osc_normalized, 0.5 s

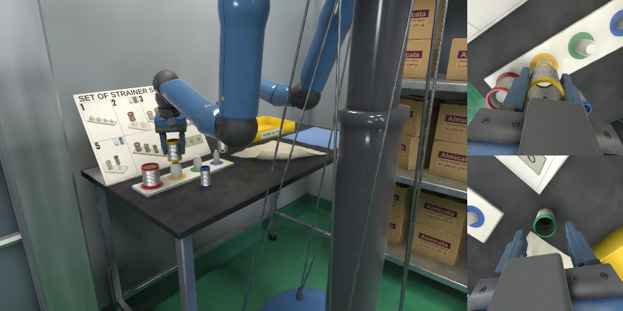R 530 -138 895, 11 13 -99, 76 -65 1, 61. L 445 166 906, 14 -12 -98, -66 -76 0, 47. Base. Camera -413 739 1223, 67 -67 -32, -71 -71 -2

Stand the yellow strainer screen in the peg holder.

[0.006, 0.011, -0.067, 0.000, 0.000, -0.007, -0.29, -0.009, 0.006, -0.144, 0.000, 0.000, 0.000, 0.13, 0.000, 0.000, 0.000]
